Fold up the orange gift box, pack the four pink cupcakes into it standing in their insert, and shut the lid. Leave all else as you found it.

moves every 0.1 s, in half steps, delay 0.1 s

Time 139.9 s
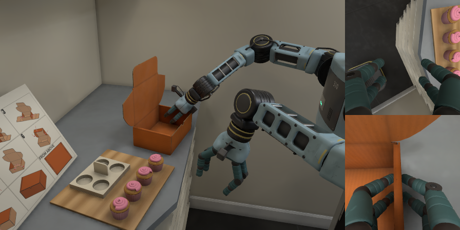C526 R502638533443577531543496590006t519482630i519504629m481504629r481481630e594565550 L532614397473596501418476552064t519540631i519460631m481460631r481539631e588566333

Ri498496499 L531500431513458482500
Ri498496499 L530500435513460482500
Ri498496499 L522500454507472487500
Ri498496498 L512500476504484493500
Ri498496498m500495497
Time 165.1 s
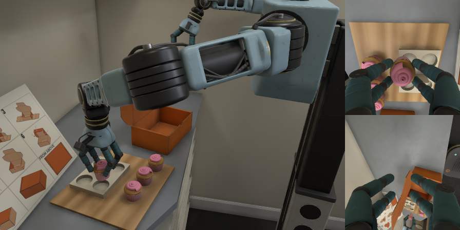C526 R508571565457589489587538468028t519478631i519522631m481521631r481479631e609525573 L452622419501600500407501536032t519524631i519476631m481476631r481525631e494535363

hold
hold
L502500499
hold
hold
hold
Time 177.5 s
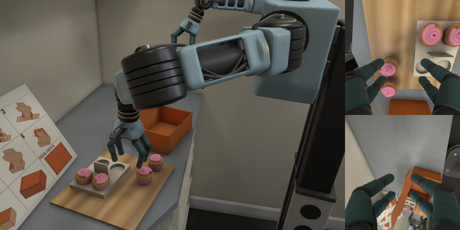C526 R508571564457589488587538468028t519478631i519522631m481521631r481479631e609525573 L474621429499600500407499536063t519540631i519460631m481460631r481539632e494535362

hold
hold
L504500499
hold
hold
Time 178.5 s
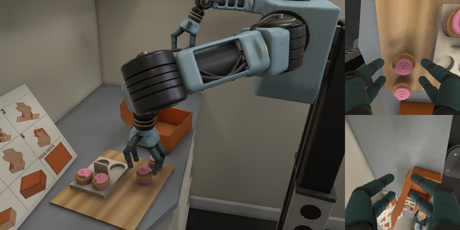C526 R508571565457589489587538468028t519478631i519522631m481521631r481479631e609525573 L483630431501600500407501537063t519540631i519460631m481460631r481540632e494538364

L502538499
L502524499
hold
hold
Lt500495500i500505500m500504500r500496500
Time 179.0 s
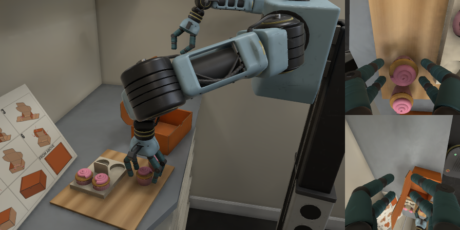C526 R508571565457589489587538468028t519478631i519522631m481521631r481479631e609525573 L483636431501600500407501537063t519540631i519460631m481460631r481540632e493541366

hold
Lt500495500i500505500m500505500r500495500
Lt500495500i500505500m500505500r500495500
Lt500495500i500505500m500505500r500495500
Lt500495500i500505500m500505500r500495500
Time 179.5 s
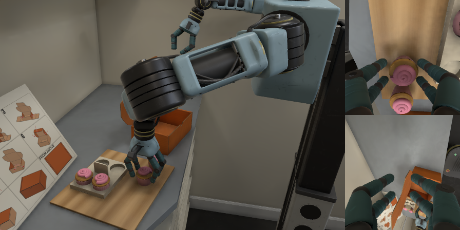C526 R508571565457589488587538468028t519478631i519522631m481521631r481479631e609525573 L483636431500600500407500537050t519533631i519466631m481466632r481534632e493541366

Lt500495500i500505500m500505500r500495500
Lt500494500i500505500m500506500r500494500
Lt500494500i500505500m500506500r500494500
Lt500500499i500500499m500502500r500494500
Lt500497499i500503499m500504499r500497499
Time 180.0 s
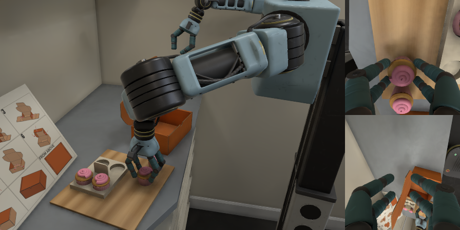C526 R508571565457589488587538468028t519478631i519522631m481521631r481479631e609525573 L483636431500600500407500537039t519527632i519471631m481472632r481527632e493541366

Lt500494498i500509498m500509497r500492497
L500496498t500495499i500507499m500508498r500494498
L500484498
L500468498m500506499
L500448498
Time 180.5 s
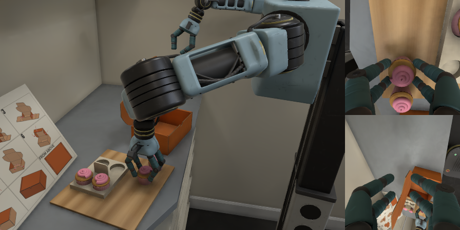C526 R508571565457589488587538468028t519478631i519522631m481521631r481479631e609525573 L482635431500600500407500537036t519525631i519473631m481473631r481525631e493541366

L496436501
L486430505
L474436512t500496500i500506499m500506499r500494499e493468502
L448454526t500495499m500507498
L423474539i500507499m500508498r500493499
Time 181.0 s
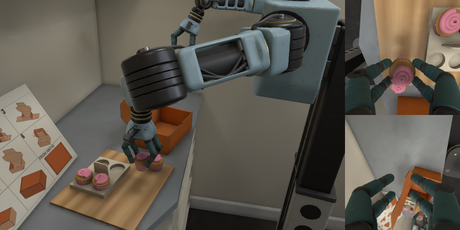C526 R509571564457589489587538468028t519478631i519522631m481521631r481479631e609525573 L479622432500600500407500537035t519524631i519474631m481474631r481525631e494536363

L404488547
L404498548
L425514539
L451528525
L475526510
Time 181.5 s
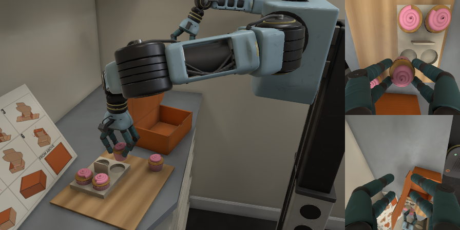C526 R508571565457589489587538468028t519478631i519522631m481521631r481479631e609526573 L460622442501600500407501537033t519524631i519475631m481475631r481523631e488537377

hold
hold
Lt499498499i500503499m500503499r500498499
hold
Lt500498500
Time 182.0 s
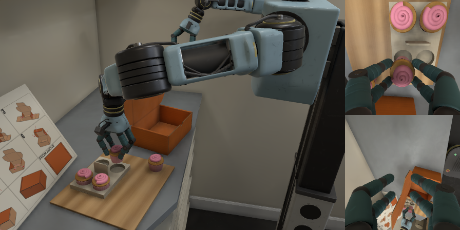C526 R508571565457589489587538468028t519478631i519522631m481521631r481479631e609526573 L459624442501600500407501537032t519524630i519475631m481475631r481523631e488538378

L502510499t500498500
L503532497
L503548495500498502500
L503550495
L501542496t500497499m500504499r500496499
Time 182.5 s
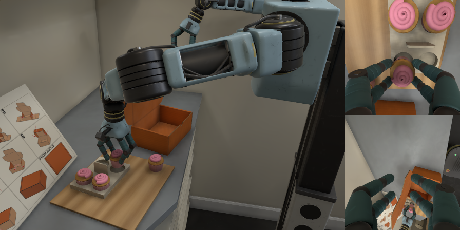C526 R508571565457589488587538468028t519478631i519522631m481521631r481479631e609526573 L459630442500600500407500536033t519524631i519475631m481475630r481524631e488540379

L502532499i500504499m500505499r500495499
L500522498t500498500i500502500m500502500r500498500
L502512499t500501500i500501500m500499500r500501500
Lt500503500i500498500m500498500r500503500
Lt500505500i500496500m500496500r500505500
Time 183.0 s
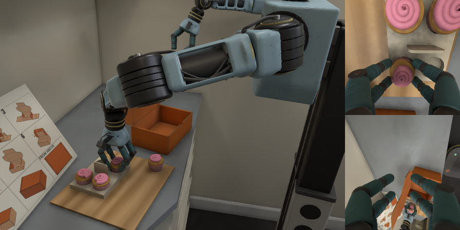C526 R508571565457589488587538468028t519478631i519522631m481521631r481479631e609526573 L459636442500600500407500536035t519525631i519474631m481474631r481525631e488543381

Lt500505500i500495500m500495500r500505500
Lt500503500m500497500r500503500
Lt500502500m500498500r500503500
hold
L503492497m500499500
L503480497t500501500
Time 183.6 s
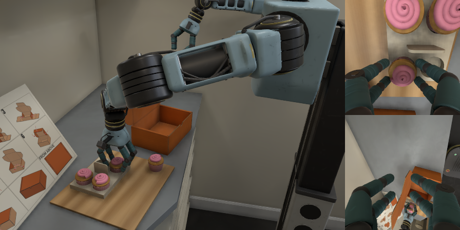C526 R508571565457589488587538468028t519478631i519522631m481521631r481479631e609526573 L459636442500600500407500536044t519530631i519470631m481470631r481530631e488543381

L500464498t500504500i500496500m500496500r500504500
L500448498
L502444499t500508500i500491500m500491500r500509500
L504444499
L511458498
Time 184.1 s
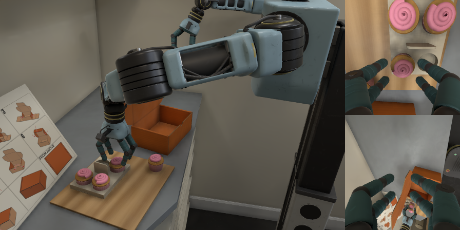C526 R508571565457589488587538468028t519478631i519522631m481521631r481479631e609526573 L459627442499600500407499536057t519537631i519464631m481464631r481536631e488539378

L520470501e499480494
L538484503
L556490507
L574494510
L591494514
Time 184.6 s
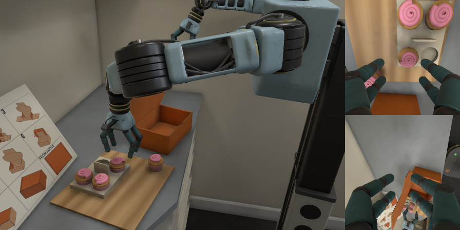C526 R508571565457589488587538468028t519478631i519522631m481521631r481479631e609525573 L464622443499600500407499536063t519539631i519460631m481461631r481540631e488536376

L607496516
L623498520
L607500516
L570500509
hold
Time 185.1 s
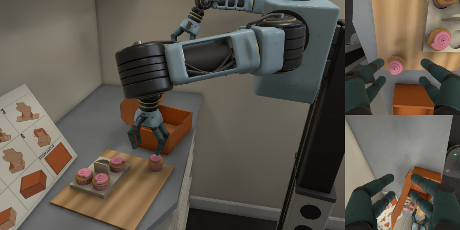C526 R508571565457589488587538468028t519478631i519522631m481521631r481479631e609525573 L486621447499600500407499536063t519539631i519460631m481460631r481540631e489537376

hold
hold
hold
L502526500
L503554503e499524522
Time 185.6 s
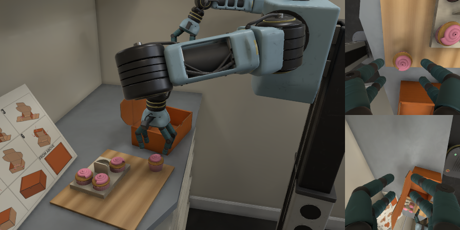C526 R508571565457589488587538468028t519478631i519522631m481521631r481479631e609525573 L490621447500600500407500536063t519539631i519460631m481460631r481540631e489537376

L503568503e499526522
L501562502502500500500
L502550500
L502538499
L503524497
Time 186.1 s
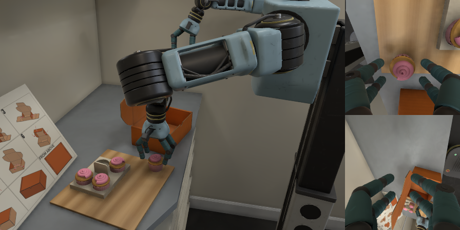C526 R508571565457589488587538468028t519478631i519522631m481521631r481479631e609525573 L490634448500600500407500536063t519539631i519460631m481460631r481540631e489543381

hold
hold
Lt500494500i500505500m500506500r500495500
hold
Li500505500r500495500
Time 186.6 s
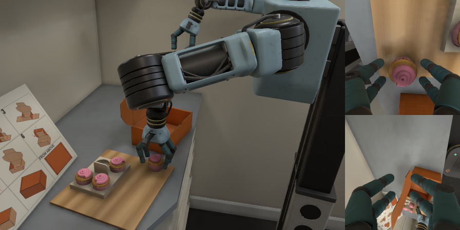C526 R508571565457589488587538468028t519478631i519522631m481521631r481479631e609525573 L490636448500600500407500536061t519538631i519461631m481461631r481539631e489544381

Lt500495500i500505500m500505500r500495500
Lt500495500i500505500m500505500r500495500
Lt500495500i500505500m500505500r500495500
Lt500496500i500505500m500505500r500495500
Lt500496500i500505500m500504500r500495500
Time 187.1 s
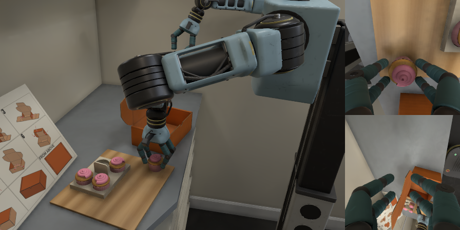C526 R508571565457589488587538468028t519478631i519522631m481521631r481479631e609525573 L490636448500600500407500536045t519529631i519468631m481469631r481532631e489544381

Lt500496500i500505500m500504500r500495500
Lt500501500i500505500m500499500r500495500
Lt500499500i500503500m500503500r500497500
Lt500495499i500508498m500509498r500493498
L500498498i500507498
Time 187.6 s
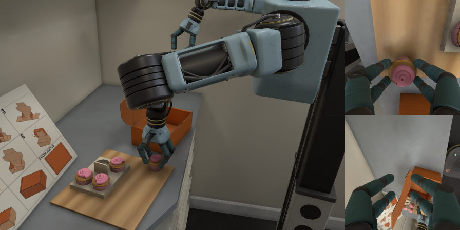C526 R508571565457589488587538468028t519478631i519522631m481521631r481479631e609525573 L490636448500600500407500536038t519527631i519473631m481472631r481528631e489544381

L500484498r500493498
L500468498m500507499
L499448498
L495436497r500494499
L486432497
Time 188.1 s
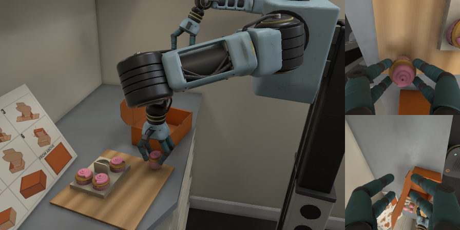C526 R508571565457589488587538468028t519478631i519522631m481521631r481479631e609525573 L490630448500600501407499536035t519525631i519475630m481474631r481526630e488541379

L474434498
L451454496
L429474497
L400490496
L381496498e495496521
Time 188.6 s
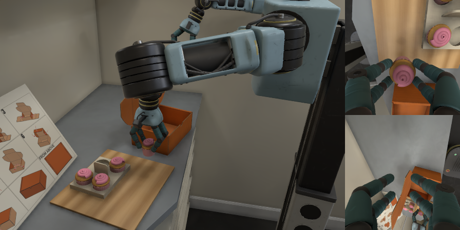C526 R509571565457589488587538468028t519478631i519522631m481521631r481479631e609525573 L480620448500600500407500536034t519525630i519475630m481475631r481525630e488537377

L369498497500500500500e492498533
L367498496
L379498497
L398500496
L427514496
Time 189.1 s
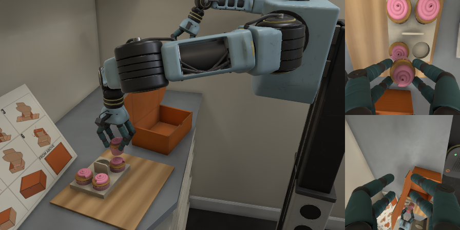C526 R508571565457589489587538468028t519478631i519522631m481521631r481479631e609525573 L456620447501600500407501536033t519525630i519476630m481475631r481525630e487537383

L451528496
L476526498
L490516498
hold
hold
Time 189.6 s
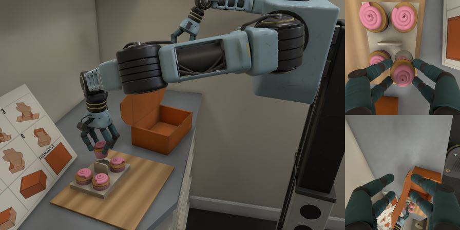C526 R508571565457589489587538468028t519478631i519522631m481521631r481479631e609525573 L445624447501600500407501536033t519525630i519476630m481475631r481525630e487540389

hold
L501522496
L501542496
L501554496i500503500
L500548498
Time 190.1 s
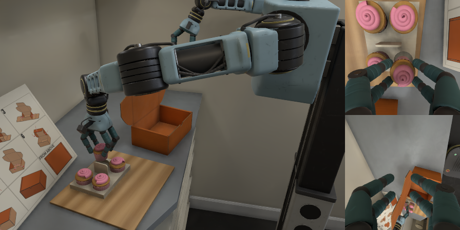C526 R508571565457589488587538468028t519478631i519522631m481521631r481479631e609525573 L445627447500600500407500536032t519524630i519476630m481475631r481525630e487542390

L501538496
L502528499m500503499r500497499
L503516497t500499500i500501500m500501500r500499500
Lt500501500i500499500m500499500r500501500
Lt500504500i500497500m500497500r500503500
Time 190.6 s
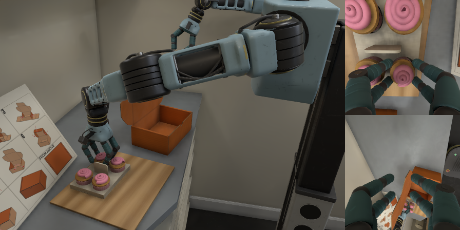C526 R508571565457589488587538468028t519478631i519522631m481521631r481479631e609525573 L445635447500600500407500536033t519524630i519476631m481475631r481525630e488546393

Lt500505500i500495500m500496500r500505500
Lr500504500
Lm500496500r500502500
hold
L502496499m500497500
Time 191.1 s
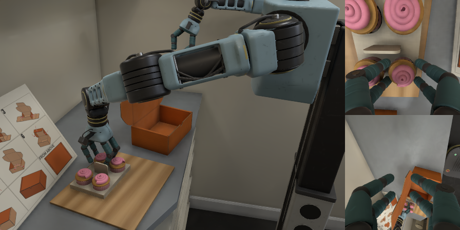C526 R508571565457589488587538468028t519478631i519522631m481521631r481479631e609525573 L445636447500600500407500536042t519529630i519471631m481472631r481529630e488546393

L503478497m500497500
L503456497t500495501i500505501m500504501r500495501
L500434498500506502500t500499500i500502500m500502500r500498500
L502426499499516504500t500496499i500507499m500508499r500493499
L503436495496544507500t500495500i500505500m500504500r500496500
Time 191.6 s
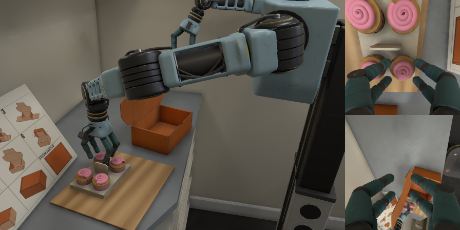C526 R508571565457589488587538468028t519478631i519522631m481521631r481479631e609525573 L445630447500600500407500536038t519527631i519473631m481472631r481527631e487543390

L506456491496572509500t500496500m500504500r500496500
L508472485493592511500t500497501i500504501m500503501r500497501
L510480478493600513500t500496500i500503500m500504500r500496500e502476467
L511484472493602513500t500498500i500504499e503476464
L513488464495602513500t500494499i500509498m500509498r500492498
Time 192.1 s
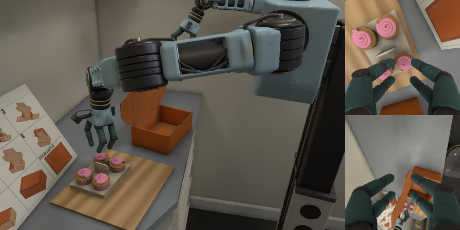C526 R508571565457589488587538468028t519478631i519522631m481521631r481479631e609525573 L446620445492600499436496576026t519522631i519479631m481478631r481521631e487537384

L516490459495602513500t500499500i500503500m500502500r500498500
L520492453495602513500t500496499i500506498m500506498r500494498
L521494448492602515500t500502501i500496501m500497501r500503501
L521496448493596513500
L516498461496568509500
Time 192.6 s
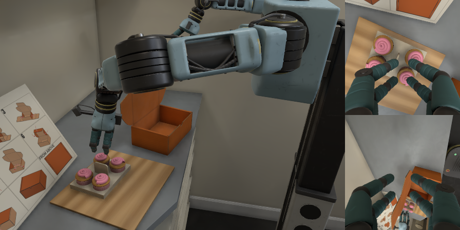C526 R508571565457589488587538468028t519478631i519522631m481521631r481479631e609525573 L449618437482598504506497600016t519517630i519485630m481484630r481516630e490533371

L509500480497538503500
L504500493
hold
L502498499500500500500
L502498499
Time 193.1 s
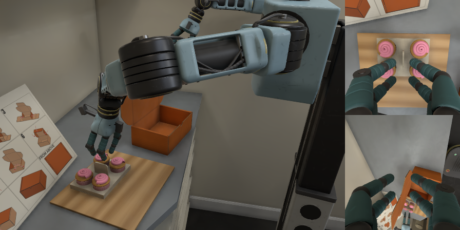C526 R508571565457589488587538468028t519478631i519522631m481521631r481479631e609525573 L451618432480598507536500593022t519520631i519481631m481481631r481519631e492532365

hold
L499512498t500496499i500504499m500504499r500496499
L494538501t500488496i500517494m500517494r500483494
L491556502t500495498i500507498m500507498r500493498
L491562502t500488496i500517493m500517493r500483493e491520527
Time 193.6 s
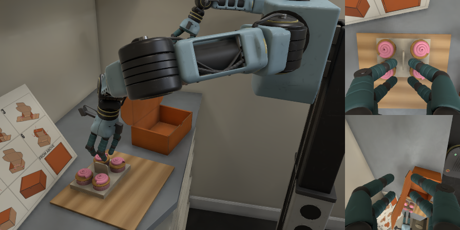C526 R509571564457589489587538468028t519478631i519522631m481521631r481479631e609525573 L450620432480598508536500593013t519515630i519486630m481486630r481514630e492533366

L493554502t500505502i500493503m500493503r500507503
L496546501
L498532500
L500518498r500505502
Lr500502501
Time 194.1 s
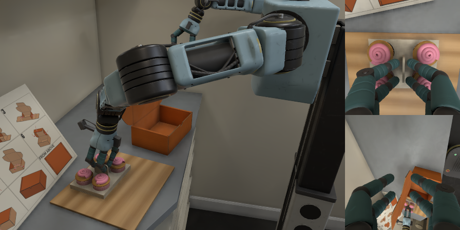C526 R508571565457589489587538468028t519478631i519522631m481521631r481479631e609525573 L448631433481598507536500593013t519516631i519486630m481485630r481515630e490537371

hold
Lt500496500i500504500m500503501r500496500
hold
Lt500496500i500505500m500504500r500495500
Lt500496500i500504500m500505500r500495500
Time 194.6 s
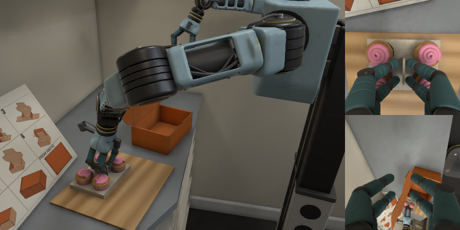C526 R508571565457589488587538468028t519478631i519522631m481521631r481479631e609525573 L448632433480598507536500593009t519513631i519488631m481488631r481513631e490538371

Lt500496500i500504500m500505500r500495500
Lt500496500i500504500m500504500r500501500
Lt500501500i500505500m500505500r500501500
Lt499500500i500503500m500501500r500499500
Lt499487494i500517491m500518490r500480490
Lt500475485i500531477m500533476r500464476
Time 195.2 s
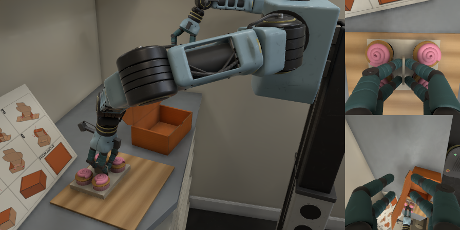C526 R508571564457589488587538468028t519478631i519522631m481521631r481479631e609525573 L448632433480598508536500593001t519511631i519493631m481493631r481511631e490538371

Lt500469478i500540463m500541462r500457462
Lr500458464
L502490499t500471480i500539464m500540463
L502474499
L505452495
L512432493
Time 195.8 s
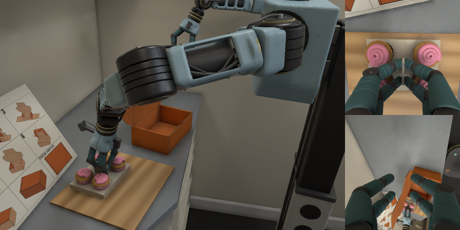C526 R508571565457589488587538468028t519478631i519522631m481521631r481479631e609525573 L448631433480598507536500593000t518508630i519495630m481495630r481508630e490537371

L528418486
L544410482
L563414495500504498500
L582426520500510498500
L595444548500514498500
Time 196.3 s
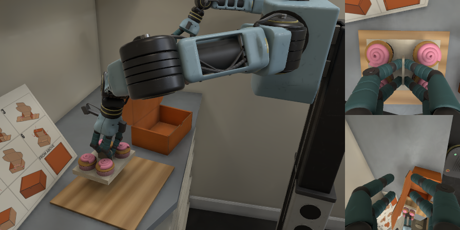C526 R508571564457589488587538468028t519478631i519522631m481521631r481479631e609525573 L456614431480598508537500593000t518508630i519495630m481495630r481508630e494529361

L602464570498512500500e481486535
L604478581498508500500e472490557
L604486587e466492572
L599490590
L593492593
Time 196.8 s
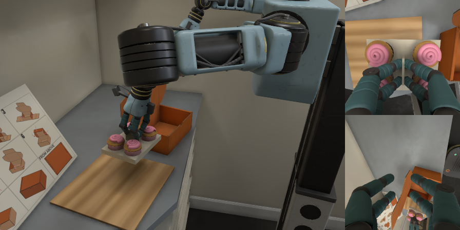C526 R508571565457590488587538468028t519478631i519522631m481521631r481479631e609525573 L474607445480598509543501590000t518508630i519495630m481495630r481508630e491528368

L581496598502502499500
L566498607
L554498614
L547496619
L541496617
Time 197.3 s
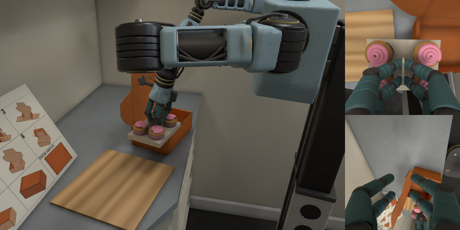C526 R508571565457589489587538468028t519478631i519522631m481521631r481479631e609525573 L490607467481598509543500590000t518508630i519495630m481495630r481508630e485530391

L534496611
L524498603
L514500594502500500500
L506502586
L497504578
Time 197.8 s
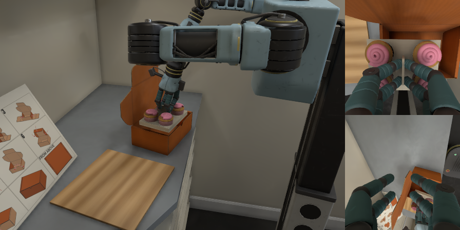C526 R508571565457589489587538468028t519478631i519522631m481521631r481479631e609525573 L496607491481598509543500590000t518508630i519495630m481495630r481508630e488533414

L495504561
hold
L497500512
hold
hold
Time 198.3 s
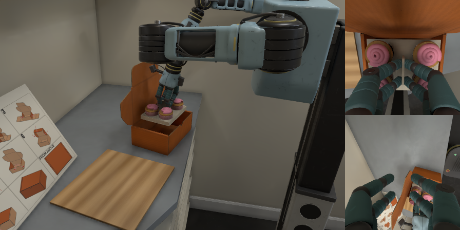C526 R508571565457589488587538468028t519478631i519522631m481521631r481479631e609525573 L496608503481598509543500590000t518508630i519495630m481495630r481508630e492535425

hold
hold
hold
L501512496t501472481i499539463r499459464
L499528496
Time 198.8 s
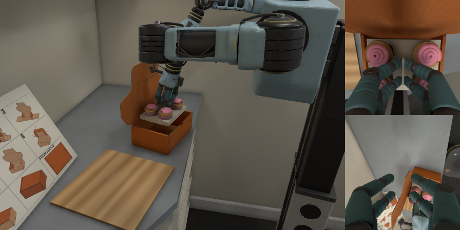C526 R508571565457589488587538468028t519478631i519522631m481521631r481479631e609525573 L495608503481598509543500590000t518508630i519495630m481495630r481508630e492535425

L497544495
L497552495
L499562496
L500568498
L503570497
